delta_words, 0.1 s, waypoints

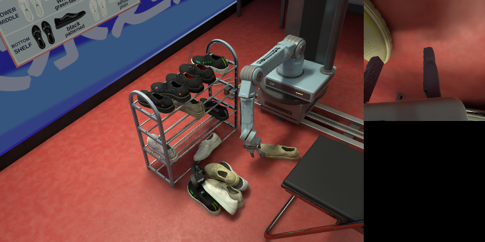R 265 1526 1332, 19 98 7, -65 18 -74, 61. Base. Camera 1593, -7 67 74, 99 10 0

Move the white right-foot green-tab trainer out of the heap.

R left 38 up 10 near 6 tipnear 15 cw 8 tipleft 17 B500500500
